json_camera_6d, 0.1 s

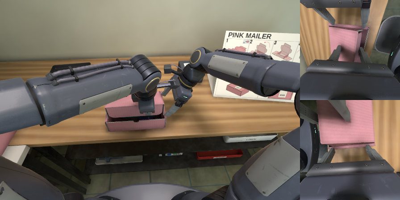R 68 13 602, -46 61 64, -7 -75 66, 100. L -9 17 551, 4 36 93, 7 93 -36, 56. Base. Camera 540, 0 -66 -75
{"right": {"position": [0.068, 0.013, 0.602], "rotation": [-0.883, -0.259, -0.392, -0.073, -0.748, 0.660], "gripper": 0.100}, "left": {"position": [-0.009, 0.017, 0.551], "rotation": [0.997, -0.076, -0.012, 0.067, 0.932, -0.357], "gripper": 0.056}, "base": [0.000, 0.000, 0.000]}

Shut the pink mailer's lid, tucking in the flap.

{"right": {"position": [0.068, 0.023, 0.613], "rotation": [-0.895, -0.240, -0.375, -0.075, -0.750, 0.657], "gripper": 0.100}, "left": {"position": [-0.009, 0.026, 0.556], "rotation": [0.998, -0.069, -0.012, 0.063, 0.960, -0.274], "gripper": 0.056}, "base": [0.000, 0.000, 0.000]}
